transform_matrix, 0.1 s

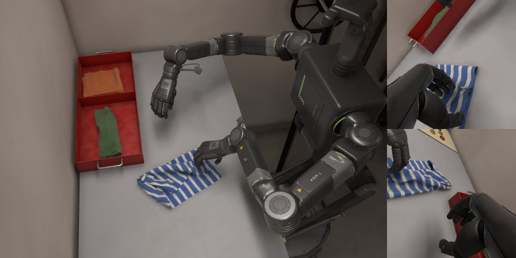R 540 -214 118, 8 12 -99, 55 82 14, 40, tips 15 19 124, 21 74 126, 4 75 126, -13 75 122, -28 76 109. L 420 -2 46, 3 -2 -100, -90 44 -4, 44, tips 15 -17 124, 21 -76 125, 4 -76 125, -12 -77 122, -28 -79 110. Base. Camera 647 752 1234, -13 -60 -79, -98 21 0
right matrix: -0.830 0.553 0.076 0.540 0.558 0.821 0.118 -0.214 0.003 0.140 -0.990 0.118; gripper: 0.040; thumb: 0.015 0.019 0.124; index: 0.021 0.074 0.126; middle: 0.004 0.075 0.126; ring: -0.013 0.075 0.122; little: -0.028 0.076 0.109
left matrix: -0.438 -0.898 0.034 0.420 -0.899 0.438 -0.021 -0.002 0.004 -0.040 -0.999 0.046; gripper: 0.044; thumb: 0.015 -0.017 0.124; index: 0.021 -0.076 0.125; middle: 0.004 -0.076 0.125; ring: -0.012 -0.077 0.122; little: -0.028 -0.079 0.110
base: 0.000 0.000 0.000

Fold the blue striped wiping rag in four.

right matrix: -0.830 0.553 0.076 0.540 0.558 0.821 0.118 -0.214 0.003 0.141 -0.990 0.118; index: 0.021 0.075 0.126; little: -0.027 0.077 0.110
left matrix: -0.500 -0.865 0.033 0.422 -0.866 0.500 -0.014 -0.005 -0.005 -0.036 -0.999 0.046; gripper: 0.038; thumb: 0.015 -0.023 0.124; index: 0.021 -0.071 0.125; middle: 0.004 -0.071 0.125; ring: -0.012 -0.071 0.122; little: -0.028 -0.076 0.109
